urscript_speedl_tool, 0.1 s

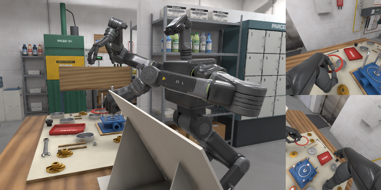R -203 -1 1041, 6 100 -5, -76 1 -65, 96, tips 15 -12 123, 21 106 124, 4 106 125, -13 107 122, -28 104 102. L -117 196 787, -26 84 47, 94 11 32, 0, tips 18 -35 106, 19 -54 108, 7 -44 68, -10 -41 60, -21 -41 54. Base. Camera 343, 0 16 99, 100 -1 0

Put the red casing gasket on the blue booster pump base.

speedl(in_tool([0.000, 0.000, 0.000, 0.00, 0.00, 0.00]), a=5) # right
rq_move(0) # right
set_thumb([0.000, 0.000, 0.000]) # right
set_index([0.000, 0.000, 0.000]) # right
set_middle([0.000, 0.000, 0.000]) # right
set_ring([0.000, 0.000, 0.000]) # right
set_little([0.000, 0.000, 0.000]) # right
speedl(in_tool([0.212, 0.034, -0.032, -0.08, 0.27, 0.37]), a=5) # left
rq_move(254) # left
set_thumb([0.000, 0.000, 0.000]) # left
set_index([0.000, 0.000, 0.000]) # left
set_middle([0.000, 0.000, 0.000]) # left
set_ring([0.000, 0.000, 0.000]) # left
set_little([0.000, 0.000, 0.000]) # left
set_base([0.000, 0.000, 0.00])
